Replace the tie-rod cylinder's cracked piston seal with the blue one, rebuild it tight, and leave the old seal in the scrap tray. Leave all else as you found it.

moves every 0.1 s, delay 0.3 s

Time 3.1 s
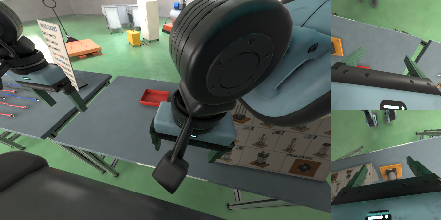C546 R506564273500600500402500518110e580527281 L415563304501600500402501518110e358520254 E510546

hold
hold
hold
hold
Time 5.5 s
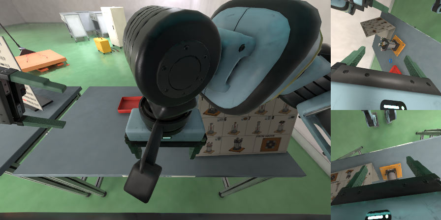C545 R498565273500600500400500502110e570527293 L436547295587547515454588486110e351543223 E500545

hold
R501500501500499500460
R506500503501493500460e510494498
R514501506501484500460e519493496
R526502511502470501460e530504495
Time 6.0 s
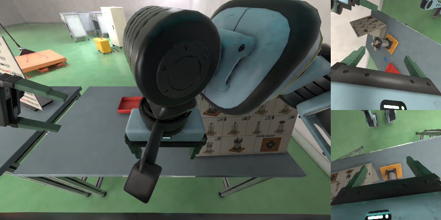C545 R498565273500600500400500501110e570527293 L433552293580559513442581488110e351540223 E500545

R537503516504459501460e542516494
R543506519504456502460
R544508519503457502500
R544508519503459502500
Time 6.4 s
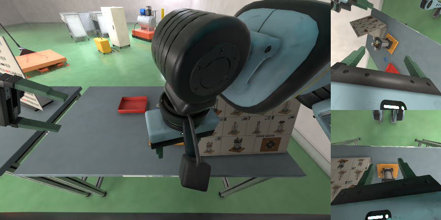C545 R506565277499600503405500469058e578527292 L433552293580559513442581488110e351540223 E500545

R545510518503461503500
R546511518502463503500
R547512518502465502500
R546512517501465501500
